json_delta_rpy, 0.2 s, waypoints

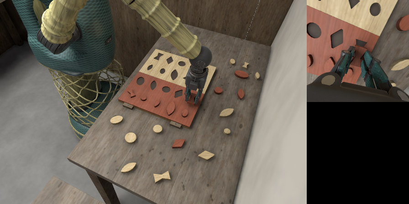R 753 -137 56, 1 1 -100, 99 12 1, 30. Base. Camera 906 -813 852, -29 55 -78, 88 47 0

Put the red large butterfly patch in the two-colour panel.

{"arm": {"position": {"x": -0.7, "y": 9.7, "z": -11.5}, "rotation": {"roll": -0.2, "pitch": -0.1, "yaw": -0.4}, "grip": 0.00}, "base": {"forward": 0.2, "left": 0.0, "turn_left": 0.0}}
